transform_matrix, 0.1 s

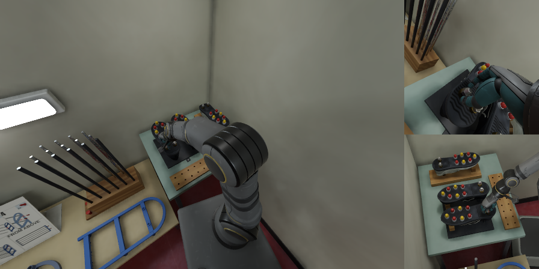R 463 172 938, 0 -1 -100, 90 44 -1, 13, tips 13 21 105, 13 57 106, 5 36 62. Base. Camera 14 134 1490, 63 -21 -75, -32 -95 0
matrix: -0.436 0.900 0.000 0.463 0.900 0.436 -0.013 0.172 -0.011 -0.005 -1.000 0.938; gripper: 0.013; thumb: 0.013 0.021 0.105; index: 0.013 0.057 0.106; middle: 0.005 0.036 0.062
base: 0.000 0.000 0.000

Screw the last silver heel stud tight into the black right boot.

matrix: -0.753 0.658 0.005 0.463 0.658 0.753 -0.004 0.173 -0.006 0.000 -1.000 0.939
